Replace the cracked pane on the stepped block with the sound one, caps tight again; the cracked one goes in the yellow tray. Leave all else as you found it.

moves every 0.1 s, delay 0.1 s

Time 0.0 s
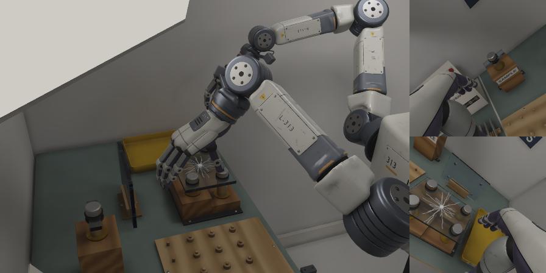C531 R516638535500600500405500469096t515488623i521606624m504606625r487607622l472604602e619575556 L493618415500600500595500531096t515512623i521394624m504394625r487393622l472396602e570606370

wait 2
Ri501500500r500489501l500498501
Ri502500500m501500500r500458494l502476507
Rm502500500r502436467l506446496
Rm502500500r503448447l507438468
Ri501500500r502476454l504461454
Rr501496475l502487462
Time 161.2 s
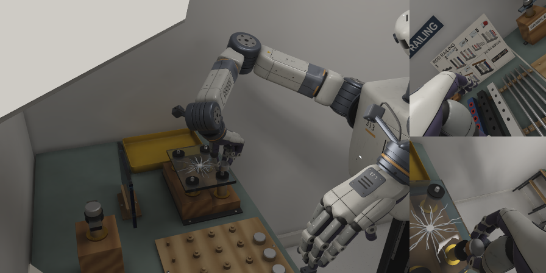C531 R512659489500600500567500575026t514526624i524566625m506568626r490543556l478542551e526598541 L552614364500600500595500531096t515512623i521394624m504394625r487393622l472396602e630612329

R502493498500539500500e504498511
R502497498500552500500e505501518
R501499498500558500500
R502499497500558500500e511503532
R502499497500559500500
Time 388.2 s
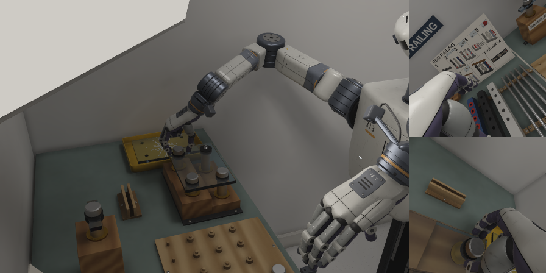C531 R479667517500600501406500466043t515518624i524575626m506576625r490540565l478539560e555613589 L552614364500600500595500531096t515512623i521394624m504394625r487393622l472396602e630613329

R499500501499455500500r500500501
R499500501499455500500e497501498
R499500501500455500500
R499500500500454500500
R500500500500450500500
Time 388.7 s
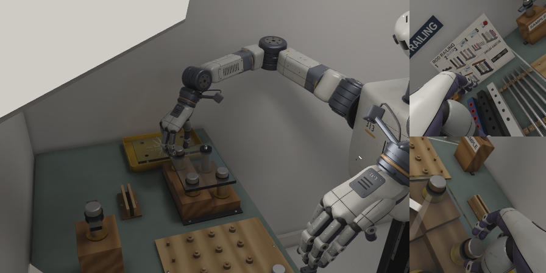C531 R479667518500600500447500415043t515518624i524575626m506576625r490540566l479539560e553615588 L552614364500600500595500531096t515512623i521394624m504394625r487393622l472396602e630613329

R500500500500446500500e471498475
R500500500500441500500
R500500499500438500500e460496457
R500500499499437500500
R500500499500436500500
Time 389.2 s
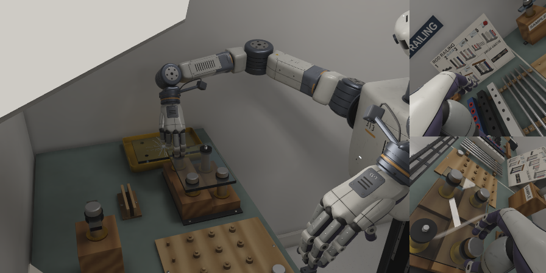C531 R479667518500600500536500407043t515518624i524575626m506576625r490540566l479539560e537614571 L552614364500600500595500531096t515512623i521394624m504394625r487393622l472396602e630613329

R500500499500436500500e466500446
R500501500501436500500t500504500i500496500m500496500
R500500500501439500500t500505500i500495500m500494500e480490454
R500500500502442500500t500506499i500497499m500497499r500500499l500500499e487481460
R500499501502455500500t500505500i500494500m500495500r499500500l501500500e494476471
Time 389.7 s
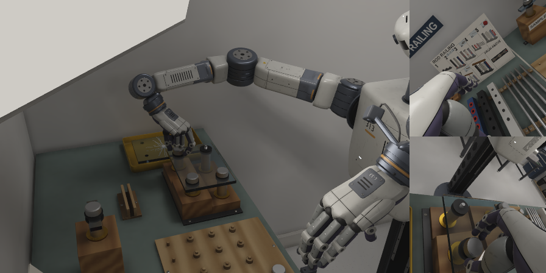C531 R479667517500600498599500483036t515521624i524572626m506572625r490540566l479539560e525611549 L552614364500600500595500531096t515512623i521394624m504394625r487393622l472396602e630612329

R500499501501475500500t500504500m500495500
R500500502501492500500m500496500
Rt499500500i500499500
Rt500507499i499496499m500499500r500500499l500500499
R500500500500504500500t501513497i499493498m500495498r501500497l500500497
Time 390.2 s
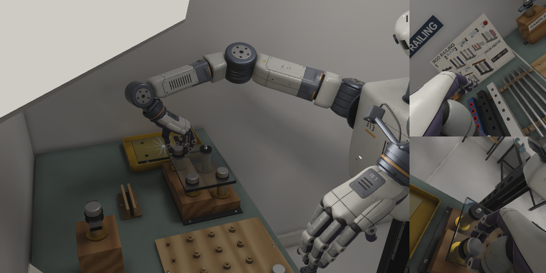C531 R479667518500600500599500514030t515523625i524568626m506568625r490540566l479539560e524608545 L552614364500600500595500531096t515512623i521394624m504394625r487393622l472396602e630612329

R500500500500523501500t502518495i499491497m500493497
R500501500500545501500r500500497e507504522
R500500501500559500500t502517496i499490498m500493498r500500497l501501497
R500500500499563500500t503517496r500500497
R500500500499563500500r500500497
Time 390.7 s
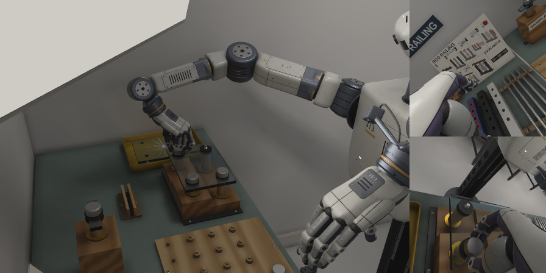C531 R478667517500600501586501449026t514526624i524567625m507567625r490540561l479540555e528610556 L552614364500600500595500531096t515512623i521394624m504394625r487393622l472396602e630613329

R501500500499563500500r500500497l500500498e533509557
R501500500499564500500
R500500500499563500500t504518496m499493498r500501497l500500498
R500500500500561500500
R501500500500558501500e538500536
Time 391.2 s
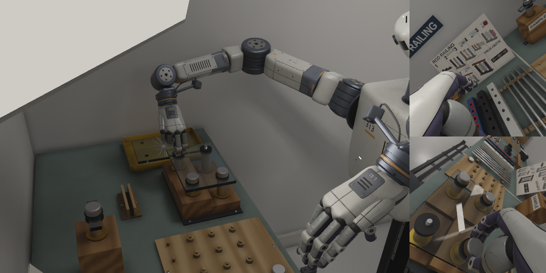C531 R478667518501600501500501400026t514525624i524567626m506567625r490541557l479540552e545613580 L552614364500600500595500531096t515512623i521394624m504394625r487393622l472396602e630613329

R501500500500554501500t505517495r499501499l500501499
R501500499499549501500
R501500499499545501500
R501500499500543501500i498490497r500502499l500501499
R501500499500543501500e506504505
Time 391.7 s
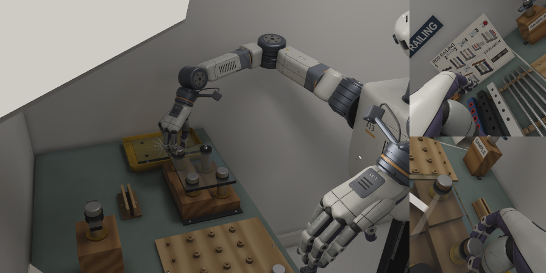C531 R478667518500600500433500426026t515526624i524567626m506566625r490541556l478541551e556612590 L552614364500600500595500531096t515512623i521394624m504394625r487393622l472396602e630613329

R501500499500544500500e498509500
R501500499500547500500
R501500499501550500500
R501500498501554500500
R500500498501559500500
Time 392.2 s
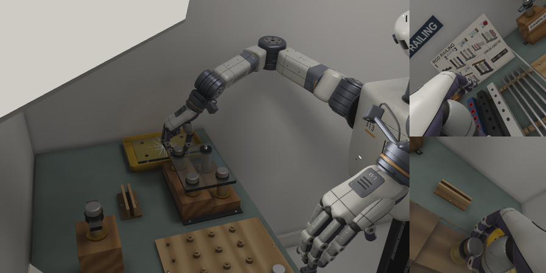C531 R478667518501600499400501493026t515526624i524567626m506566625r490543556l478542551e551613586 L552614364500600500595500531096t515512623i521394624m504394625r487393622l472396602e630612329

R500500498501562500500
R500500498501563500500e460483453
R500500498501563500500
R500500499501563500500e467491451
R499500499501563499500e472489451
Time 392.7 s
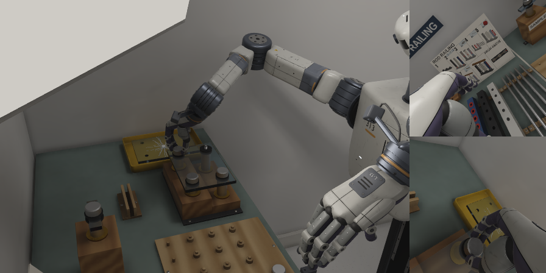C531 R479667518500600499442501581026t515526624i524567626m506566625r490543556l478542551e535607566 L552614364500600500595500531096t515512623i521394624m504394625r487393622l472396602e630612329

R499500499501563499500e477484451
R499500499501564499500e481488455
R499500499501563499500m500494498e485493460
R499500499501550499500t501508498i499495499m500497499
R499500499500528500500t500499500i500501500m500501500
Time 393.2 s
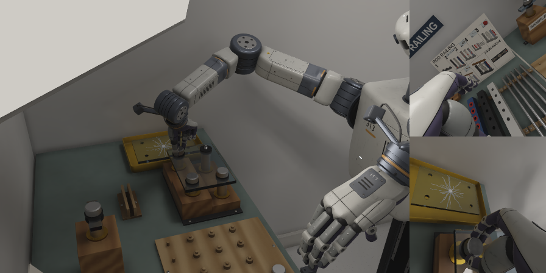C531 R479668518500600500546500589027t515526624i524568626m506567625r490543556l478542551e526603547 L552614364500600500595500531096t515512623i521394624m504394625r487393622l472396602e630613329

R500500500500496500500t500497500i500502500m500502500
R500500500500466500500t501496500i500504500m500504500e507491512
R500500500500445500500t501493500i500508500m500508500r500498502l500499502
R500499500500438500500t500495500r500499504l500499503e518486531
R500499500500437500500i500504500r500497505l501498506
